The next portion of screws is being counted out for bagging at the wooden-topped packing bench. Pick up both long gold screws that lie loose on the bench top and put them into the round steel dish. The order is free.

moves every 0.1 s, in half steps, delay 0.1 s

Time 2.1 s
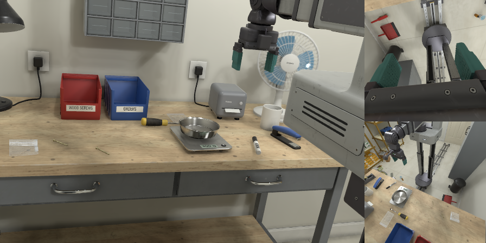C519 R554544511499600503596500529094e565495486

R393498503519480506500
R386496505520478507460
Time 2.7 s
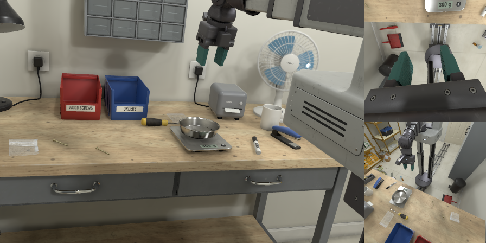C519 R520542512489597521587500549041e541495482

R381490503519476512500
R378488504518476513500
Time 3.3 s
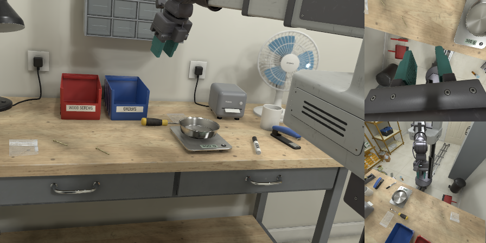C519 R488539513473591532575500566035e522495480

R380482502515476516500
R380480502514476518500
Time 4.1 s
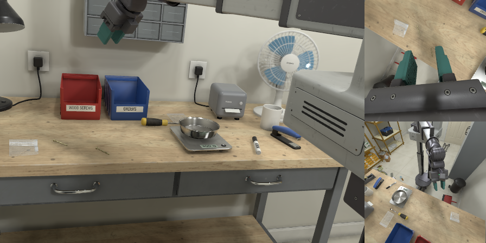C519 R452534513451580535558500581035e496495481

hold
hold
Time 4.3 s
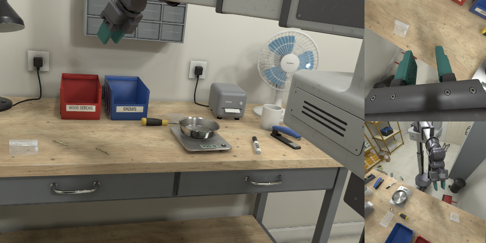C519 R452534513450579535558500581035e496495481

hold
R500504500
R500510500e500512500
R500520500e500520500
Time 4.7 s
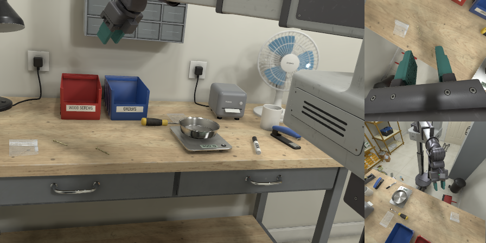C519 R452534513450579535558500581035e496496481

R500528500e500528500
R500538500e500538500
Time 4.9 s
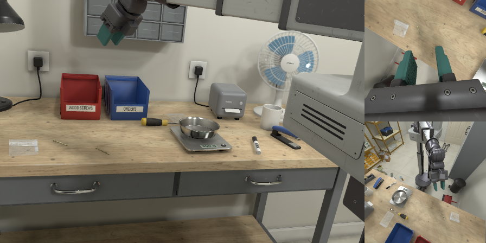C519 R452535513450579535558500581035e496497481

R500544500e500544500
R500552500e499546501
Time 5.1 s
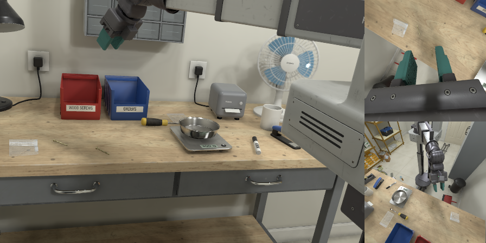C519 R452540513450579535558500581035e496502481

R500560500e496548504
R500560500e494548503
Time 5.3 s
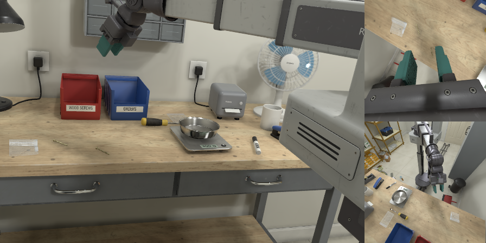C519 R452545513451580535558500581035e496507481

R500558500e497548503
R500558500e499548501
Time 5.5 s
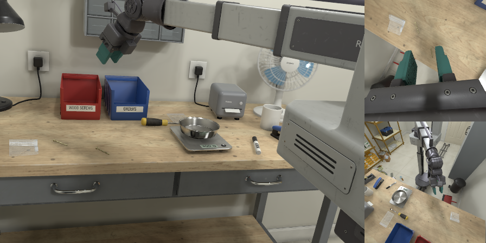C519 R452549513451580535558500581035e496510481

R500556500e499548501
R500560500e499548501
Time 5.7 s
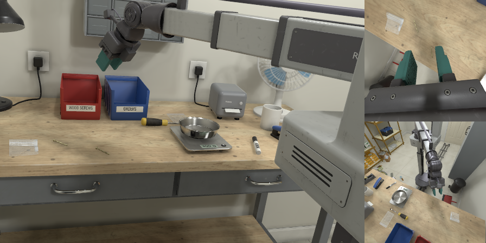C519 R452555513451580535558500581035e496517481

R500558500e499548501
R500558500e499548501
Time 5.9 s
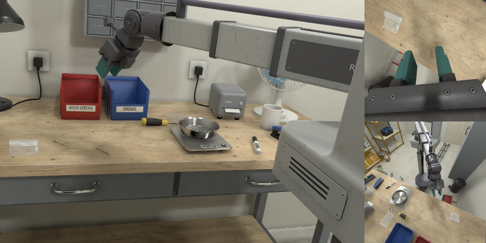C519 R452559513451580534558500581035e496520481

R500558500e500550500
R500558500e500550500
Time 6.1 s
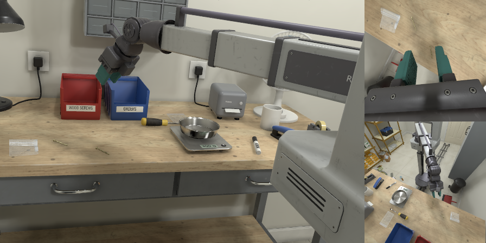C519 R452565513452580534558500581035e496527481

R500558500e499548501
R500560500e499548501
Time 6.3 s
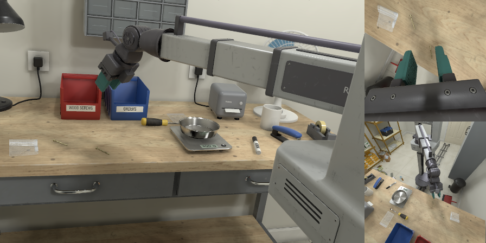C519 R452569513452580534558500581035e496530481

R500556500e500548500
R500556500e500548500
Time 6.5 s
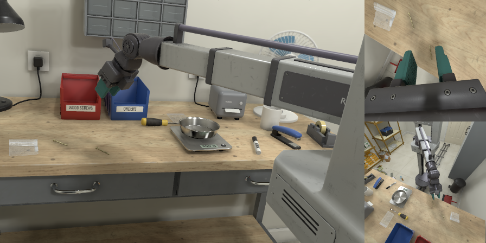C519 R452575513452581534558500581035e496537481

R500556500e500548500
R500556500e500548500
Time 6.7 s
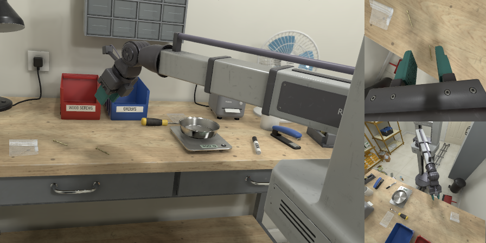C519 R452580513451580535558500581035e496542481

R500560500e499550501
R500558500e499548501
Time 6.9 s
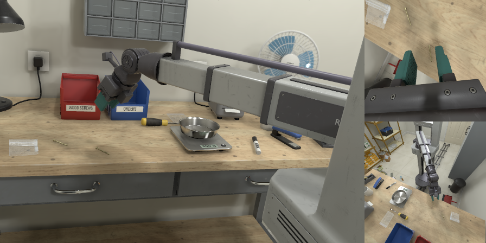C519 R452585513451580535558500581035e496547481

R500560500e499548501
R500556500e500548500
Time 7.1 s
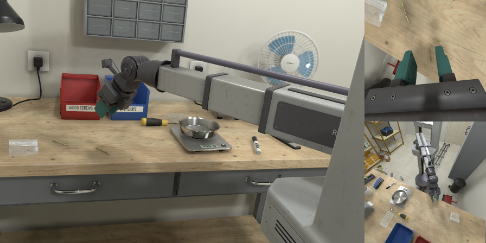C519 R452590513452580534558500581035e496552481

R500556500e500548500
R500558500e500548500
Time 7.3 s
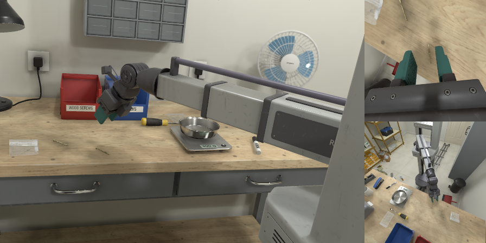C519 R452594513452580534558500581035e496555481

R500558500e500550500
R500558500e500548500
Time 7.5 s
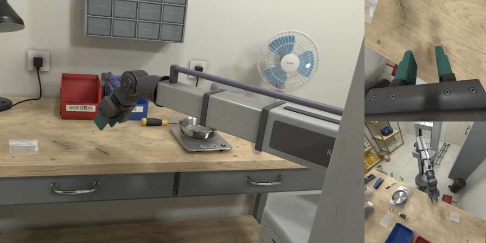C519 R452600513451580534558500581035e496562481

R500556500e500548500
R500554500e501548499
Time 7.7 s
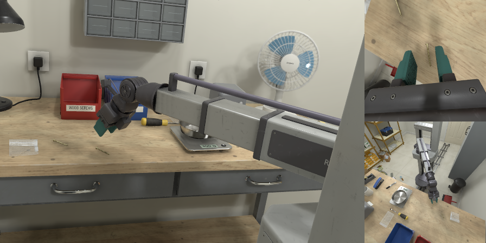C519 R452605513452580534558500581035e496567481

R500548500e503548497
R500540500e506544497
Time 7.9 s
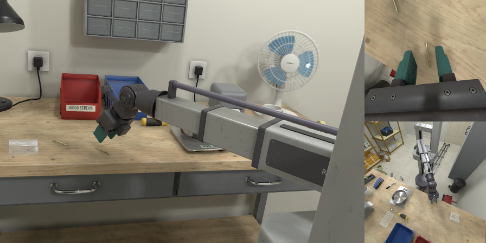C519 R452609513451580535558500581035e496570481

R500528500e503530497
R500514500e501516499
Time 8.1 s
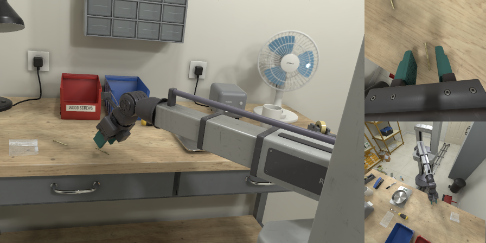C519 R452614513450579535558500581035e496576481

Re501506499
hold
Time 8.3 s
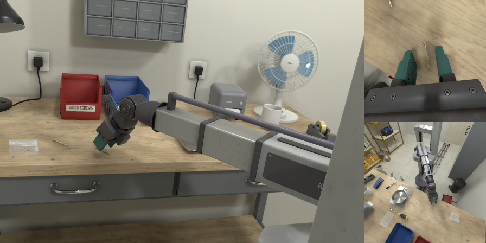C519 R452615513450579535558500581035e496576481

R500500500
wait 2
R494506503497500494500
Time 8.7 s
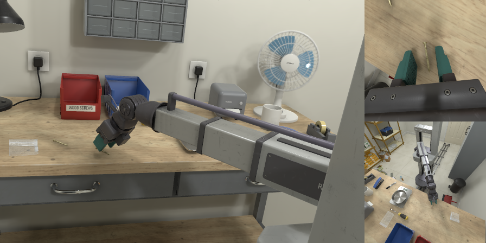C519 R452615513450579535558500581035e496576481

R490514508494500489500
R488518511491500486500
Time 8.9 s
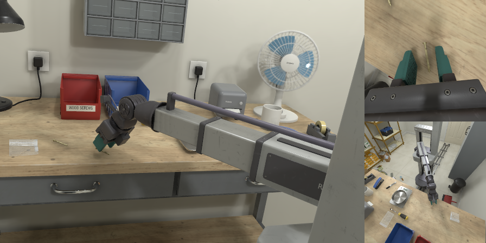C519 R451616514453582534558500581035e494576482

R491516510491500486466
R495512506492500490500
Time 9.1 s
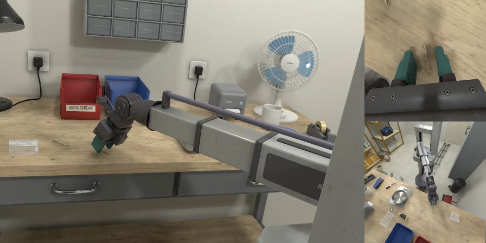C519 R450618515457585531558500581035e491577484

R497508503494500492500
hold
